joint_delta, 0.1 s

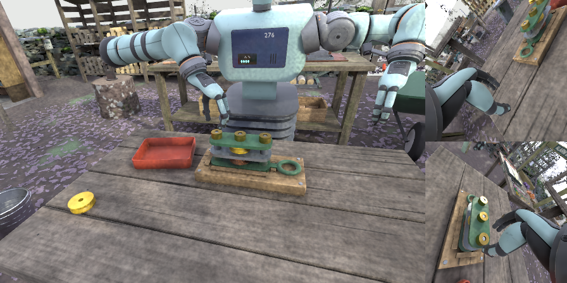R joints 78 58 -57 119 95 -73 43, 468 -63 154, 1 0 -100, 57 82 0, 43, tips 13 12 105, 18 66 106, 3 68 105. L joints -3 89 19 139 97 -75 52, 381 309 155, 0 1 -100, -94 35 1, 43, tips 13 -12 105, 18 -66 106, 4 -68 105. Torso joints 214. Base. Camera 932 80 377, -82 -27 -50, -28 96 -7

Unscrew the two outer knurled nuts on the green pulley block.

R487488514496501489495492t500507499i500495499m500496500 L735525277501501525511492t500493499i500504499m500504500 T496 B500500500
